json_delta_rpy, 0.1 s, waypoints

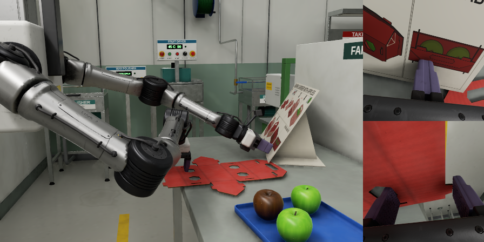R 442 33 870, -6 27 -96, -100 -2 6, 84. L 816 121 892, 86 -22 -47, -24 -97 1, 0. Base. Camera 336 -967 1209, 14 97 -18, 99 -14 -2

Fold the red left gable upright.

{"right": {"position": {"x": -9.0, "y": -6.4, "z": -4.1}, "rotation": {"roll": -0.6, "pitch": 2.3, "yaw": -1.5}, "grip": 0.85}, "left": {"position": {"x": 4.7, "y": 5.1, "z": -2.0}, "rotation": {"roll": 0.5, "pitch": -1.0, "yaw": 0.1}}, "base": {"forward": -0.2, "left": 0.1, "turn_left": 0.0}}
